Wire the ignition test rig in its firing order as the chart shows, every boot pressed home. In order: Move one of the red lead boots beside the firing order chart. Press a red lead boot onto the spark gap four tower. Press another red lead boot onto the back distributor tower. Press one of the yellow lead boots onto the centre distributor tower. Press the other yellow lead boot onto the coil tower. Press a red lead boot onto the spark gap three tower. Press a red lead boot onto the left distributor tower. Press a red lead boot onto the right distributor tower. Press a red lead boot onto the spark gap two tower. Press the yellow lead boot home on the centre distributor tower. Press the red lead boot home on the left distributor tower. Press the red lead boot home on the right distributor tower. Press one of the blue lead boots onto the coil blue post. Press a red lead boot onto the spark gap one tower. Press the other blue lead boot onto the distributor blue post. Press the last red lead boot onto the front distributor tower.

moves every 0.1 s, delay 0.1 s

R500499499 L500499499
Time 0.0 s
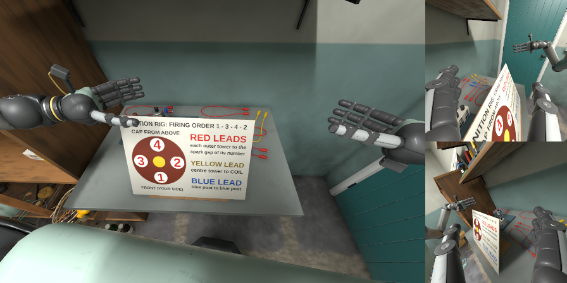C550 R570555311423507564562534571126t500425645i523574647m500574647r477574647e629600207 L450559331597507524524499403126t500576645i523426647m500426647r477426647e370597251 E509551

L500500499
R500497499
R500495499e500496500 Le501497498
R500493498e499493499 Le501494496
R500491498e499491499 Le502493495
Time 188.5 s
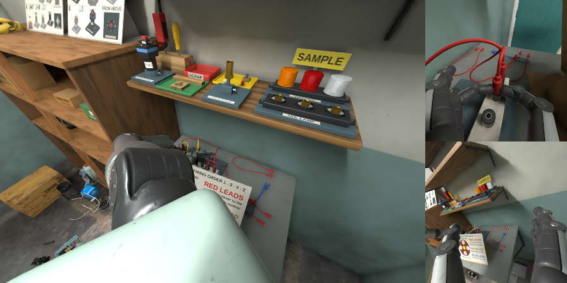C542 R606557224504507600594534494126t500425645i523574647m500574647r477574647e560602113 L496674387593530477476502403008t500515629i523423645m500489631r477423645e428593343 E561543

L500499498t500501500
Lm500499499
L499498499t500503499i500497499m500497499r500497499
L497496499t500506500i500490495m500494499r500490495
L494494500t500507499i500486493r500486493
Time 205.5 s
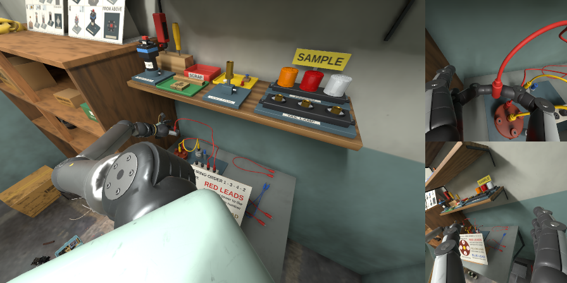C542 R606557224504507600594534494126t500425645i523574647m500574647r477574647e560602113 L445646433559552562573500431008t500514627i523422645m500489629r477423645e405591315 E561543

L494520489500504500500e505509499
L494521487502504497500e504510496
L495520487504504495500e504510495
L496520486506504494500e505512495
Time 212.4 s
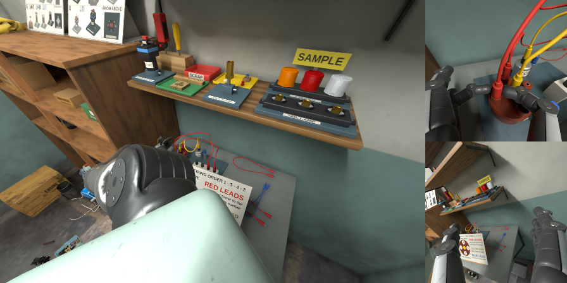C542 R606557224504507600594534494126t500425645i523574647m500574647r477574647e561602113 L444674424572536560564501423018t500519627i523418643m500483630r477419643e415603319 E561543

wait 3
L501499499t500503502
L501497498
L500494497
L498489494t500502502
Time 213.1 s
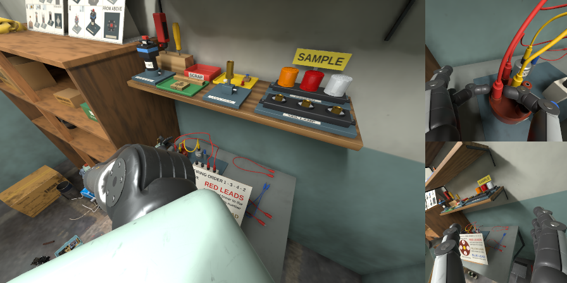C542 R606557224504507600594534494126t500425645i523574647m500574647r477574647e561602113 L444673424572537560564501423020t500520627i523418643m500483630r477418643e414603318 E561543

L496483490500500499500
L497476488501500499500t500499501i500494497r500494497
L502468487502501498500t500498500i500488493r500489494
L508462487504501497500t500501500i500487492m500497501r500487492
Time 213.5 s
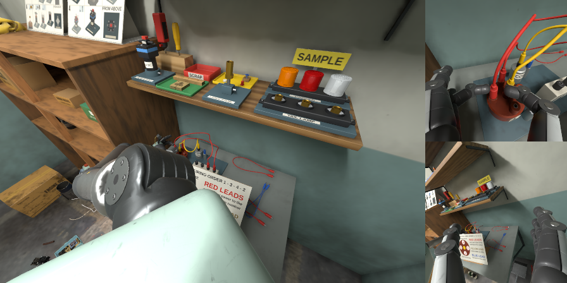C542 R606557224504507600594534494126t500425645i523574647m500574647r477574647e560602113 L443664420572535560563501423021t500522629i523415642m500483630r477416642e409601309 E561543

L515456488505502497500i500487491m500496501r500488492
L521454489505503497500i500490492r500489492e492498475
L525455491506503496500i500493494m500498500e495499480
L529458493507504496500r500495496
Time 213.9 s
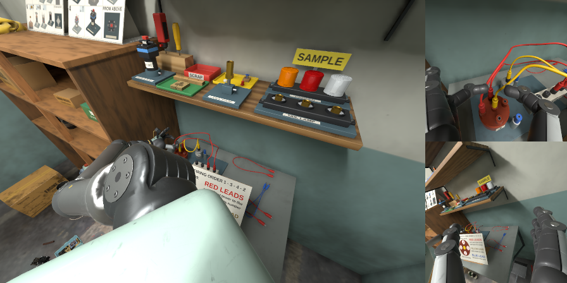C542 R606557224504507600594534494126t500425645i523574647m500574647r477574647e561602114 L450646416575528560561504421025t500522629i523401632m500479631r477400632e405600298 E561543

L532461494507505497500
L536466496507506498500i500499499
L540472496508508498500
L543477496510509500500
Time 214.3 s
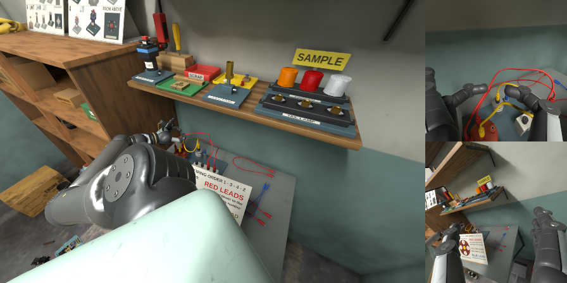C542 R606557224504507600594534494126t500425645i523574647m500574647r477574647e560602114 L465630413580520556555511417026t500523629i523398629m500479631r477398630e406602297 E561543

L546483495512509503500i500499500
L548489494513510505500
L549493493514511507500
L550497492516512509500e503496521
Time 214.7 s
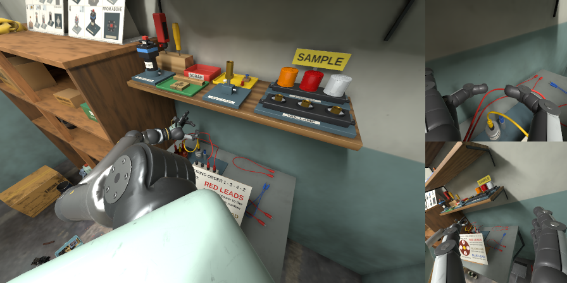C542 R606557224504507600594534494126t500425645i523574647m500574647r477574647e560602114 L485623411587515547542529414026t500523629i523397629m500479631r477398629e408604302 E561543

L550501491517513510500e503493525
L550505491517513511500e504492528
L551507491517514511500
L551509489517515511500
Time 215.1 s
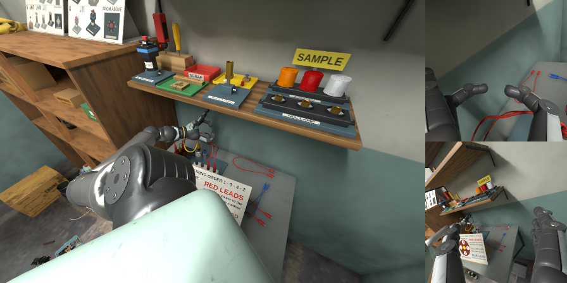C542 R606557224504507600594534494126t500425645i523574647m500574647r477574647e560602113 L507625407592519534519555419026t500523629i523397629m500479631r477398629e410600314 E561543

L550512489517516511500
L548515488517516510500
L546517489517516509500
L545520489518516508500
